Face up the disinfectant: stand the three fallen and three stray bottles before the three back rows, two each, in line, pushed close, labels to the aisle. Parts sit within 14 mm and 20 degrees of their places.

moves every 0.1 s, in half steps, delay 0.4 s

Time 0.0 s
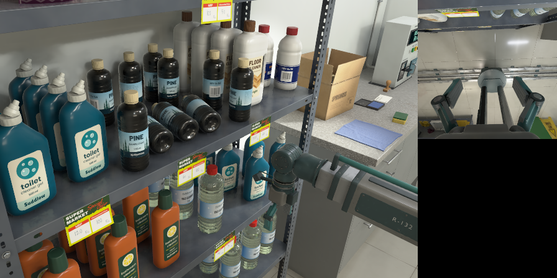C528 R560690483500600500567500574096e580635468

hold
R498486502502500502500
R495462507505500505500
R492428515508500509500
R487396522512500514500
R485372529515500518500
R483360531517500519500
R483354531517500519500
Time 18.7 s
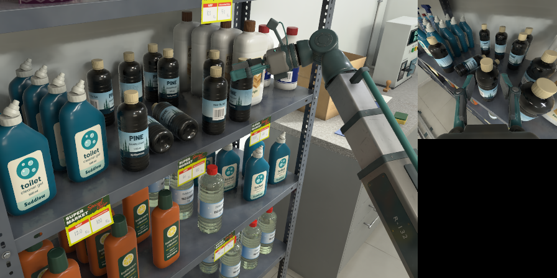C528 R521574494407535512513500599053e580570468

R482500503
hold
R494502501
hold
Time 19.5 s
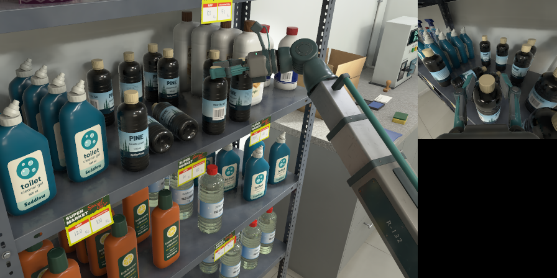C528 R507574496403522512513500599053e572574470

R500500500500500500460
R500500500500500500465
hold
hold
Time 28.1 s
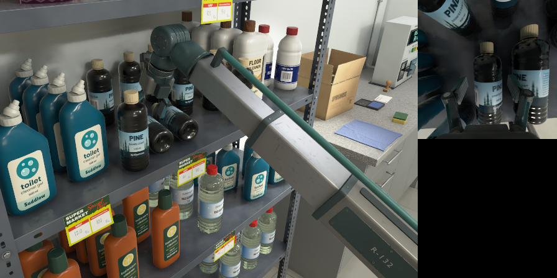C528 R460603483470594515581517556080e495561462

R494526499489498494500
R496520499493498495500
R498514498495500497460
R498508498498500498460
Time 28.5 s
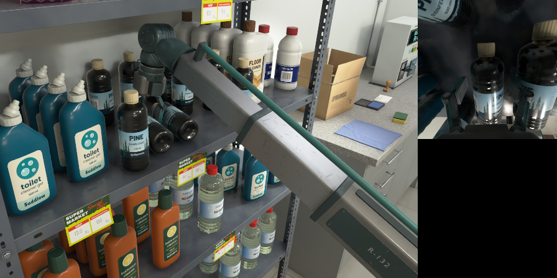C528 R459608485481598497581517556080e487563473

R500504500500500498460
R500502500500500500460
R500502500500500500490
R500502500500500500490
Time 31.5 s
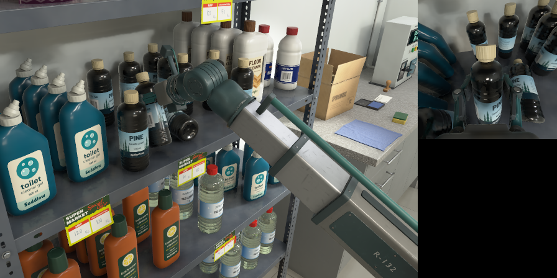C528 R464589475436546562572508569056e519575428

R625456518510526488500
R628462538514528489500
R622472561523528494500
R608482579528528497500
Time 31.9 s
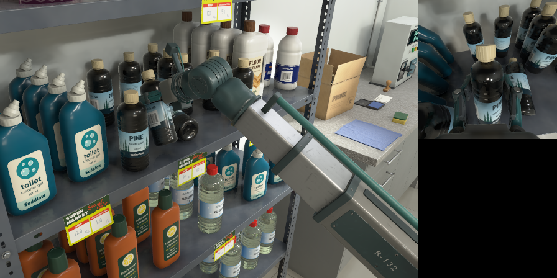C528 R470587474440547564575506566056e523572426

R584494593533526503500
R560502604536526510500
R529512617541528517500
R506520623545528525500
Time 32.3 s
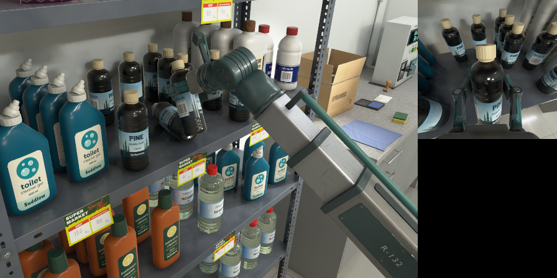C528 R489581478452546575583498555056e533569425

R487526616543526527500
R476526597539522526500
R473526571530516519500
R476524549521510515500
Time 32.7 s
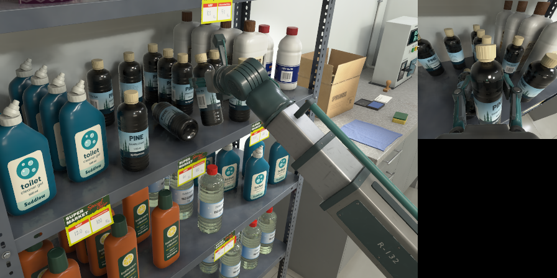C528 R500581494462529588591492541056e538577431

R483524529
R490522516
R495518507
R498514502
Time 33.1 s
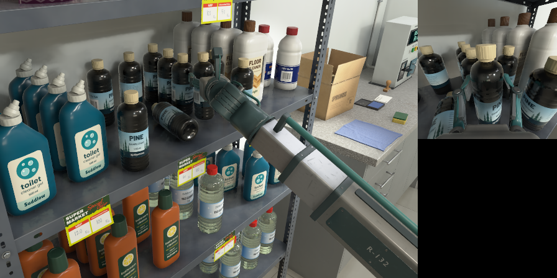C528 R498585511472504596596498528056e531592441

hold
hold
hold
hold
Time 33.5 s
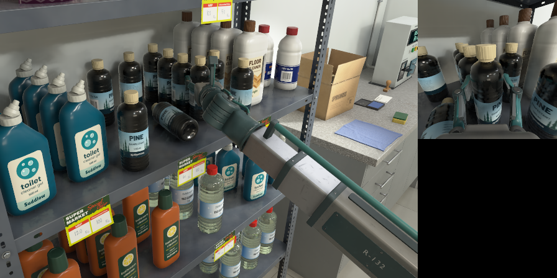C528 R496588515474498597597500526056e528598444

R500500498502502500522
hold
hold
R502500500500500500500
hold
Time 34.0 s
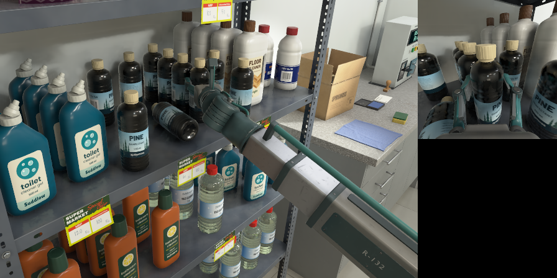C528 R495590515474498597597500526056e528599445

hold
R500500500
hold
hold
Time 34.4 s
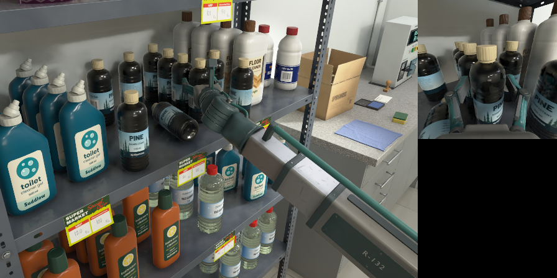C528 R495589514475497597597499525074e528599444

R502498488
R508498472498500500500
R512494449496500499500
R516492435489498498500
R511492429483496493500
R501496435474494490500
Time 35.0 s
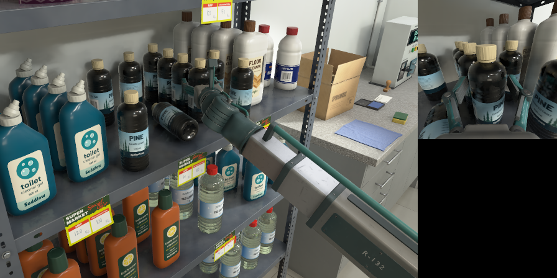C528 R496590514475498597597500525078e528599444

R483504446465490482500
R467512457456484477500
R448520466446480470500
R439528474442476465500
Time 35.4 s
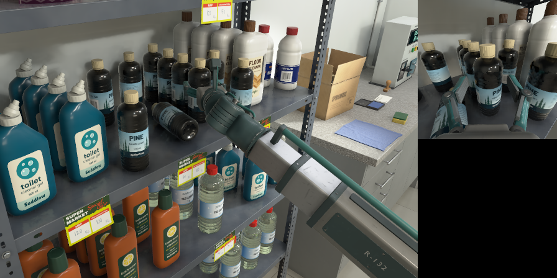C528 R497589506474502597597500526078e531597436

R432530481441476459500
R429534485440476457500
R431532489444478457500
R436530494448480458500
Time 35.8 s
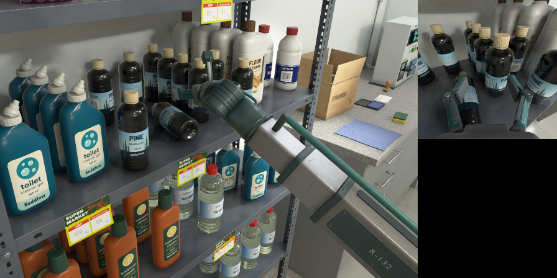C528 R493590497469530590594495534078e529587433

R449524498459484462500
R462518500469488471500
R476512500481492481500
hold
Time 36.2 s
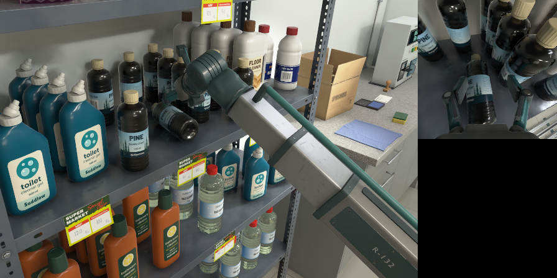C528 R483595495469559574588488547078e519573440

hold
hold
hold
R496508511491502493500
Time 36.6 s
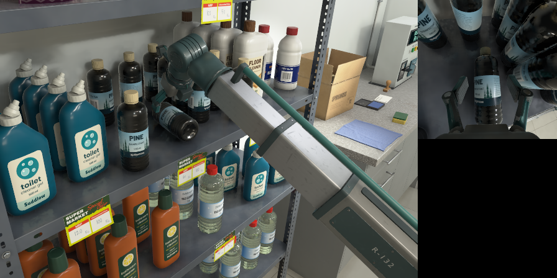C528 R476599495476578558581483556078e508566449

R489516520479504485500
R485528531463508474500
R482536535454510467500
R485538533452510465500
R488538526454510467500
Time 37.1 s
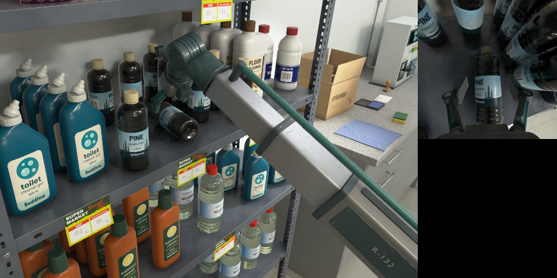C528 R475599495477579557580482557078e506566450

R493538521463508474500
R496534515470506481500
R500532510480504487500
R501528506487502492500
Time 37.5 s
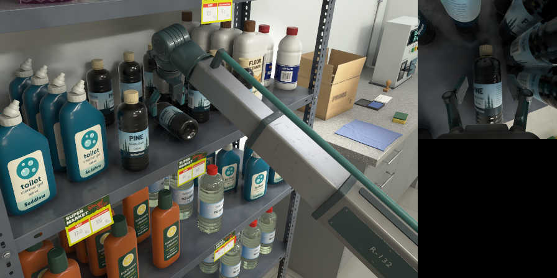C528 R473603500490590542580482557078e495563464

R503522506493502495500
R503516504495502497460
R502510502497500496460
R500506502498500498460
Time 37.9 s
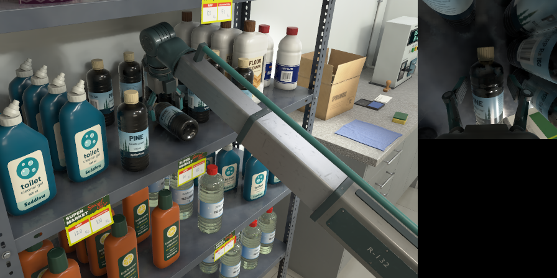C528 R472610503505597522580483557078e487564476

hold
R500500500500500500460
R500500500500500500490
R500500500502500500490
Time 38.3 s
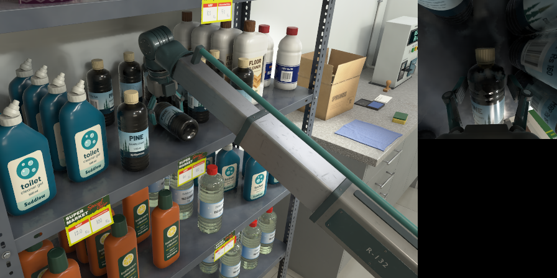C528 R472613504508598519580483557078e486567479

R500494502507500503490
R500484502513500508490
R500470502523500516490
R500454500533500525490
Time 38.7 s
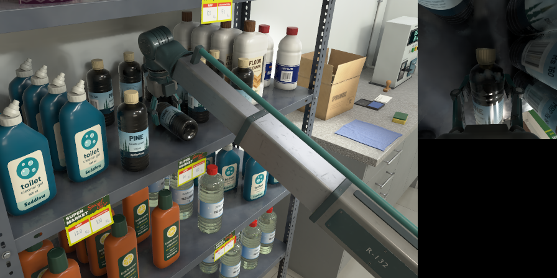C528 R472613504508598518580483557061e486567479

R503440495544500533490
R507432491553500538490
R511426482557500541500
R516428475562500542500
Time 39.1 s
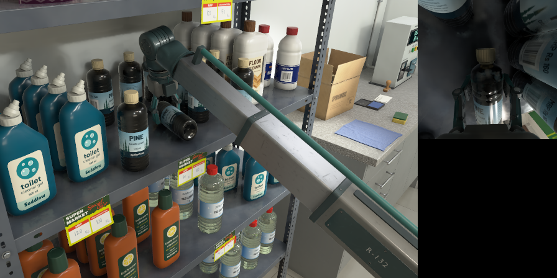C528 R472612504506597522580482557057e487566476

R521432470562500544500
R525438466562500544500
R526444461558500543500
R526452461553500538500
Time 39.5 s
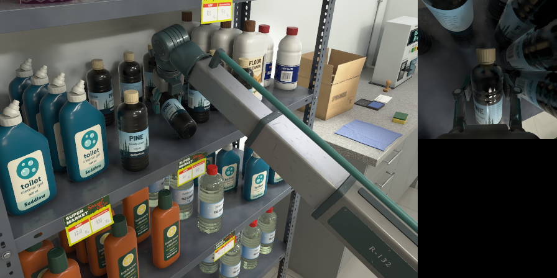C528 R473602503487587548584484552056e498564462

R525464466544500531500
R519474470534500525500
R513484480523500514500
hold
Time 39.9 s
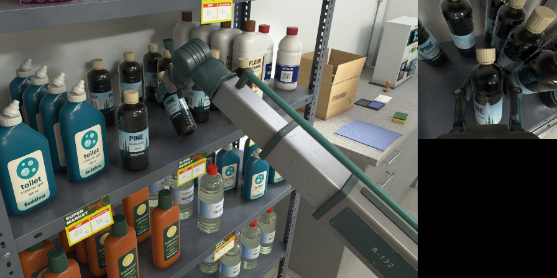C528 R476592499469561573588488547056e512570444

hold
hold
hold
R489494494503488504500
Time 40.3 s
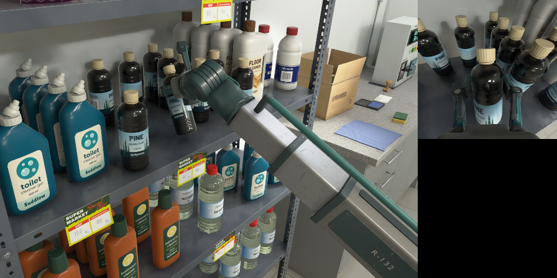C528 R479588494462540583589491545056e520578434

R472490490507474507500
R450486482512456512500
R433482477515444516500
R424482470517434519500
